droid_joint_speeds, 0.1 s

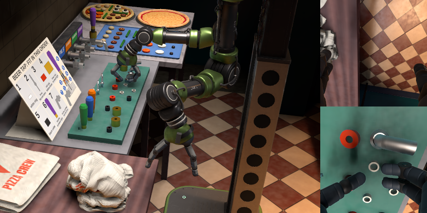R joints -4 -9 98 10 -48 165, 472 -179 24, 3 1 -100, -97 -26 -3, 22, tips 0 -20 130, 12 19 130, -12 19 130. L joints 60 -12 115 -36 -110 -66, 183 516 103, 10 17 -98, -100 -1 -10, 126, tips 0 75 145, 12 -74 147, -12 -74 147. Torso joints 749. Base. Camera 107 1697 994, 9 -86 -50, -99 -14 6

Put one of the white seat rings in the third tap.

[-0.01, 0.04, -0.24, 0.03, 0.19, -0.04, 0.83, 0.000, 0.000, 0.000, 0.000, 0.000, 0.000, 0.000, 0.000, 0.000, 0.00, 0.00, 0.00, 0.00, 0.00, 0.00, 0.00, 0.000, 0.000, 0.000, 0.000, 0.000, 0.000, 0.000, 0.000, 0.000, 0.000, 0.000, 0.000, 0.00]
